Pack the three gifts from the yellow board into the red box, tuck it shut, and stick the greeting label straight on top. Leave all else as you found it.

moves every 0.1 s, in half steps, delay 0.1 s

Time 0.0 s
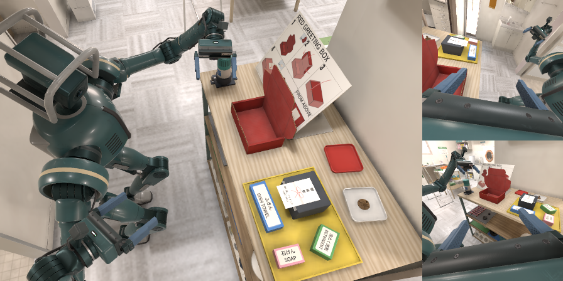C557 R449659303563527572577479440110e394715257 L496656413504539408401491492110e446689486

hold
R500494500 L500494500
R500482500e500482500 L500482500e500482500
R500466500e498466501 L500466500e500466500
R500454500e500454500 L500452500e500454500
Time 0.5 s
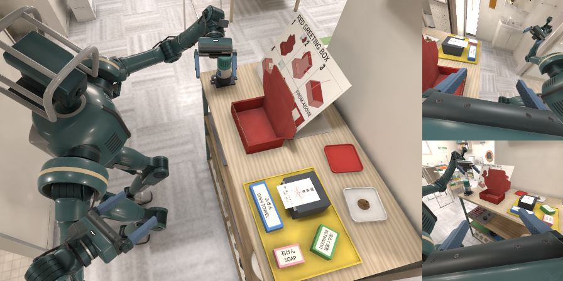C557 R449655303564527572577479440110e394711256 L496652413504539408401491492110e447685486

R500446500e502446495 L500446500e504450498
R500450500e503450497 L500450500e502452499
R500456500e502456499 L500456500e500456500
R500460500e501462502 L500460500e498460501
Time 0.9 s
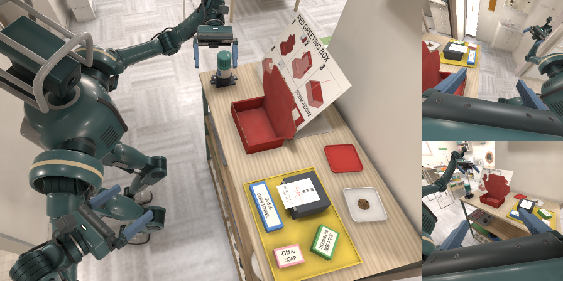C557 R449645303563527572577479440110e394703256 L496643413504539408401491492110e447677485

R500464500e497464503 L500464500e498462501
R500474500e495474509 L500474500e497470503
hold
hold
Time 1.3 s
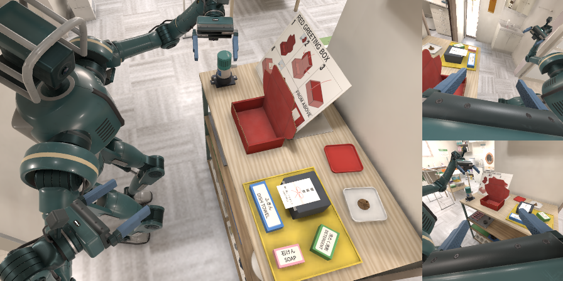C557 R449638303564527572577479440110e394695257 L496636413504539408401491492110e446668486

hold
hold
hold
B501499501
B506495506
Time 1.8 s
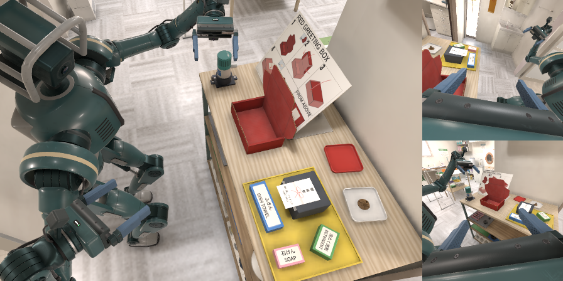C557 R449638303563527572577479440110e394695257 L496636413504539408401491492110e446668486

B516488515
B526481524
B534474531
B539471535
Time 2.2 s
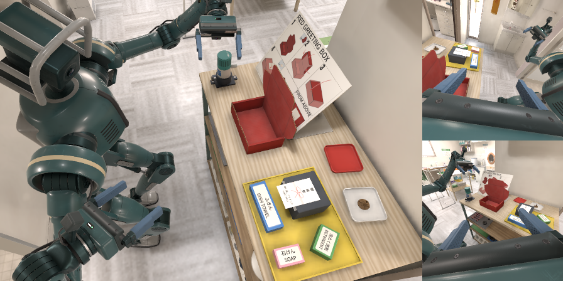C557 R458638302561527575579479443110e405695253 L501636414508539408401492488110e448668484

B541470537
B538472536
B533475531
B525481524
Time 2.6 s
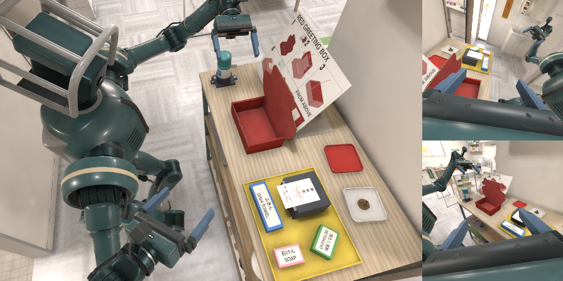C557 R484639300552527581585479452110e437695246 L515636415517539410403491478110e455668480

B515489515
hold
hold
hold
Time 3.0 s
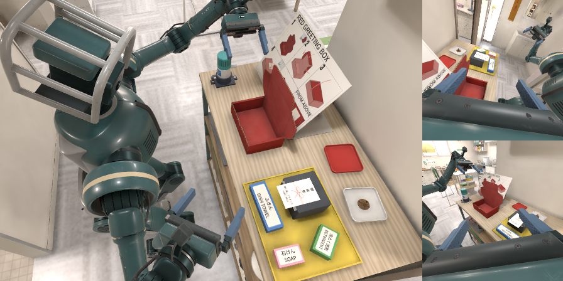C557 R496639300548527583588479457110e451695244 L521636417522539411404491473110e457668479

hold
hold
hold
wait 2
R502500502
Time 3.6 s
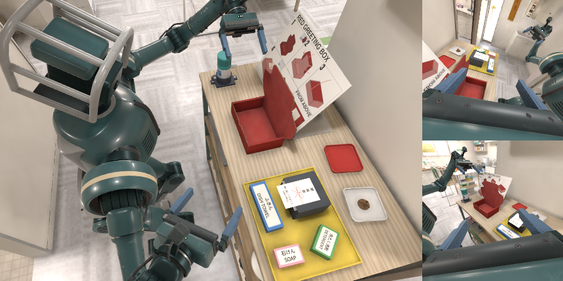C557 R495638301548527583587479456110e451695244 L520636417522539411404491473110e457668479

R506502501500498500500
R513504501498496500500e513500501
R517506503498494500500e519498504
R521506504498492500500e519498504
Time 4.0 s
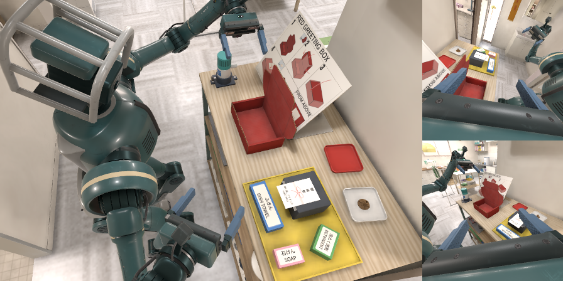C557 R497639301547528584588479458110e452695244 L520636417522539411404491473110e457668479

R524508505496490501500e521496504
R528510508495490503500e525496503
R533512512495490503500e527494504
R535516513494488501500e530494506
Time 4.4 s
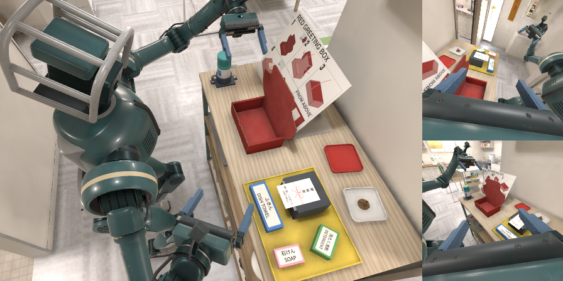C557 R502641302540530586591479465110e456694245 L520636417522539411404491473110e457668479

R538520515492488502500e532494508
R543522518490488502500e534490507
R543526522488486502500e534488507
R544530524486484503500e534486507
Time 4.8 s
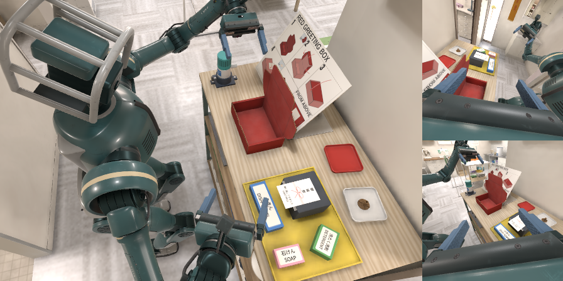C557 R510645306531536588594479475110e463692246 L520636417522539411404491473110e457668479

R544532524486484503500e535484509
R546538523484486503500e535484509
R544542524482486504500e535482509
R542544524480486502500e532478508
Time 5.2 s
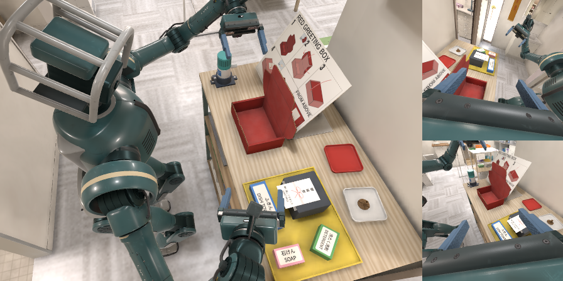C557 R520652311520546587597479489110e471689248 L520636417522539411404491473110e457668479

R541548522478486503500e530476506
R538550517476488503500
R537552513476488503500
R535554509477488505500e524478507
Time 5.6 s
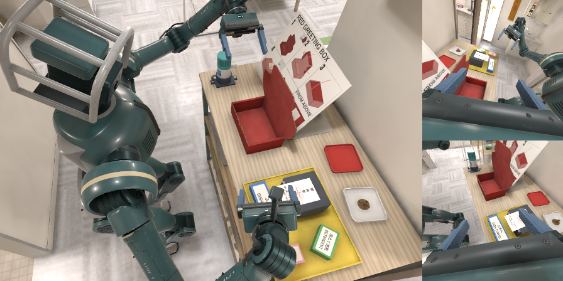C557 R529663316508562578598481505110e479683250 L520636417522539411404491473110e457668479

R531554504477488505500e521474504
R528552496476490503500e516472501
R525550491476492503500e515474501
R522550487477492505500e513474501
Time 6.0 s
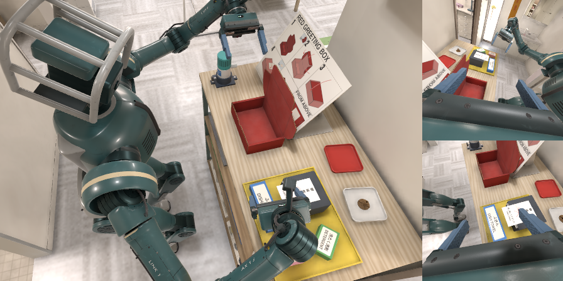C557 R536675317499575566598486517110e483677251 L520636417522539411404491473110e457668479

R519548484478492504500e513474501
R518542480478494504500e511478502
R516538478480494504500e509484502
R514534477482496504500e506484501
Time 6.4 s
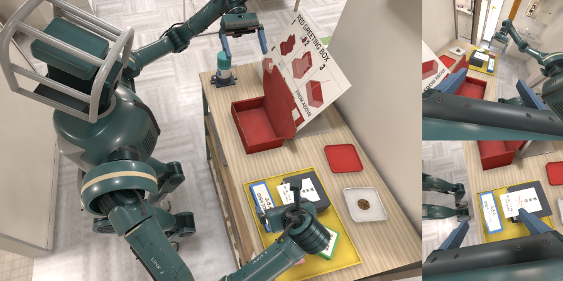C557 R540683314494584554597492523110e485673251 L520636417522539411404491473110e457668479

R510530478484496503500e504484499
R508524480486496503500e504484499
R507520482488498502500e502490500
R505514485490498502500e502492500
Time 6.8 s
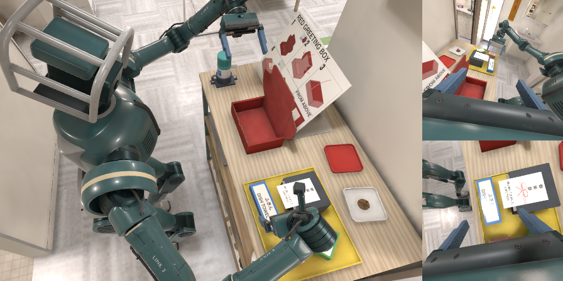C557 R542690309489590543596498528110e487669252 L520636417522539411404491473110e457668479

R502510489
R501506494498500500500
R502502498498500500500
hold
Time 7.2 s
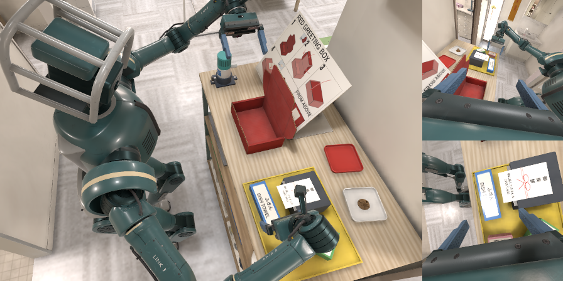C557 R543692307488591539596500528110e487669252 L520636417522539411404491473110e457668479

R500500500
hold
hold
hold
R495510505500500500487 L498506509505496503500
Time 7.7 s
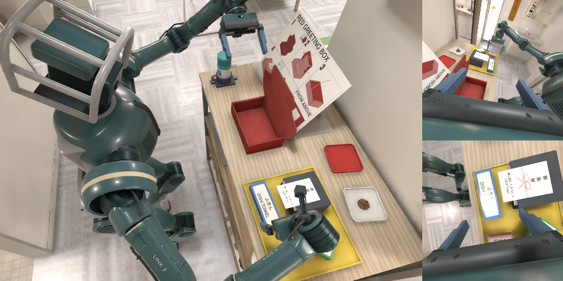C557 R543692307488591539596500529110e487669252 L520636417522539411404491473110e457668479

R492522510500500500472 L494514520509492506500
R488528513 L488522533516488509500
R486534513500498498473 L484530542520484510500
R488546519 L482534549523480514500
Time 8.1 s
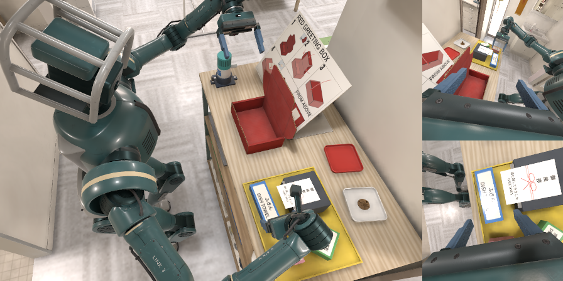C557 R541697309488591539596500529085e486670251 L519639422526548416407489466110e455667481

R489558525500500500500 L480534553526478515500
R491558526 L481534555528478515500
R494550522 L480536553528480515500
R495540517 L480534553526480515500
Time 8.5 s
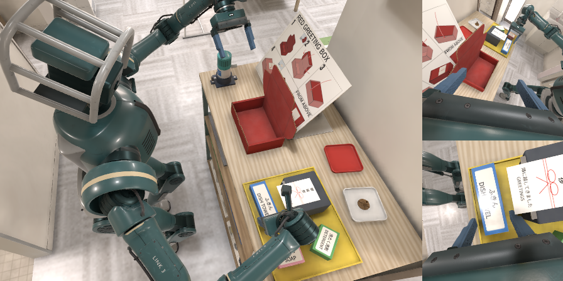C557 R539710314488591539596500529071e484674250 L514648435532568434416488447110e445663488

R496528511500500500474 L480534553526478515500
R497514505 L478534554525478513500
R500504502 L477534556526480515500
R500500500 L477534556526480515500
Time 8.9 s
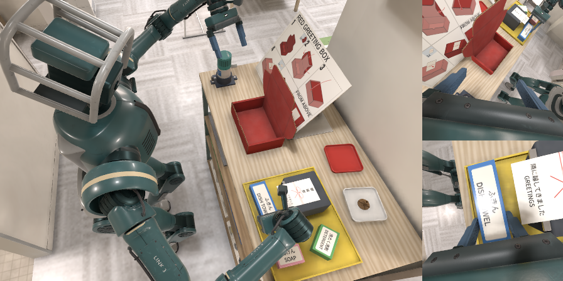C557 R538714316488591539596500529054e484675251 L509655446533582453427491432110e439661491

L478532554528480515500
L480530551525480513500e474480512
L481526547523482512500e470476512
R500500500500500500490 L483522538519486510500
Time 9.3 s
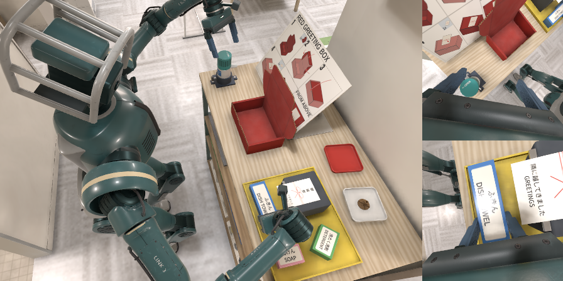C557 R538714316488591539596500529053e484675251 L505662457530592474438498421110e433657494

L489514525512490508500
L494508511
hold
L500500500
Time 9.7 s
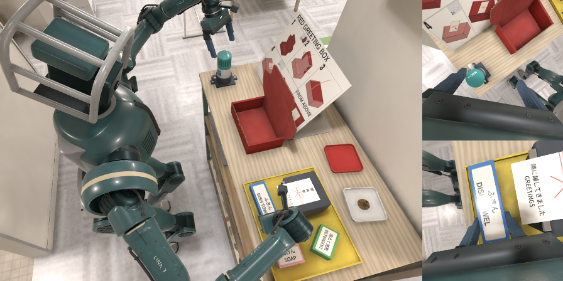C557 R538714316488591539596500529051e484675251 L503664461528594480442500418110e432657494

hold
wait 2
R495484495
R485462489
R474436485
